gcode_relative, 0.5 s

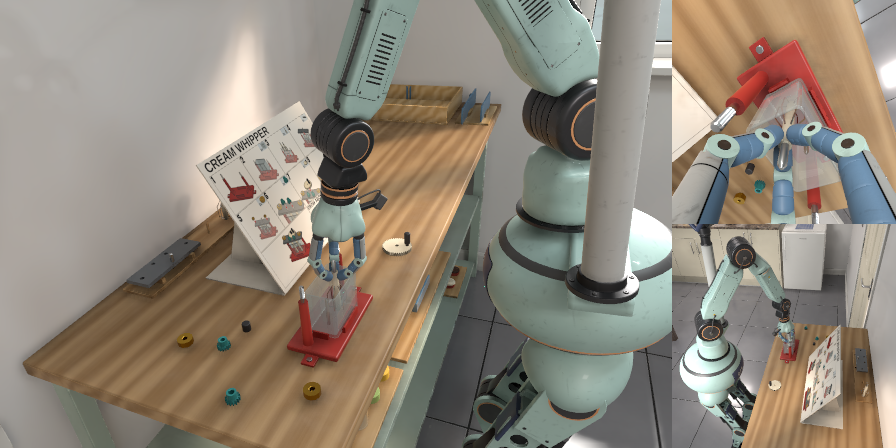R 330 202 920, 12 0 -99, -49 87 -6, 6, tips 0 -9 147, 10 6 145, -12 6 146. Base. Camera 5 854 1421, 38 -79 -49, -91 -40 -7

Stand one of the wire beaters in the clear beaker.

G91 G1 X-0.4 Y0.1 Z-1.4 A0.0 B0.0 C0.0 S0.0
M100 (thumb) 0.0 0.7 -0.6
M100 (index) -1.4 -0.6 -0.9
M100 (middle) 0.3 -0.1 -0.2
